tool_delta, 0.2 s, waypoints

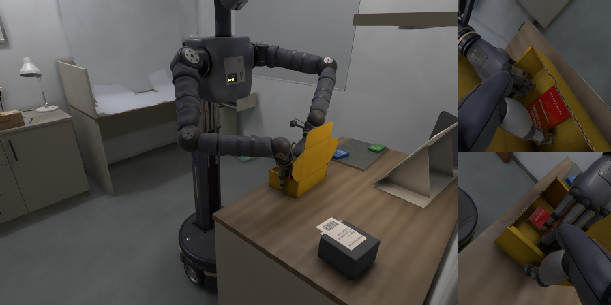R 215 590 931, -3 100 -6, 62 6 78, 4, tips 16 32 124, 21 52 125, 4 51 123, -12 48 121, -27 88 110. L 288 567 1018, 9 99 -10, 73 0 68, 87, tips 15 4 125, 21 -98 126, 4 -98 126, -12 -98 122, -27 -95 107. Base. Camera 1442, 0 43 90, 100 1 0

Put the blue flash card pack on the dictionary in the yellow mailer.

R501497508500501499496t500519494i499490496m500497499r500498500l500501500 L501596442505515489501t500499500i500500500m500500500r500500500l499497498 B500500500
